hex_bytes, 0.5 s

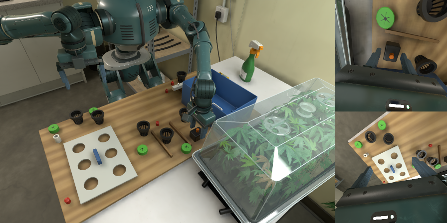R -277 421 595, 0 100 0, 95 0 32, 110. L 127 626 556, 0 100 2, -53 -1 85, 54. Base. Camera 681, 1 68 73, 100 -1 0

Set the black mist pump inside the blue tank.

800800800800800800000804802877800800800814800800800
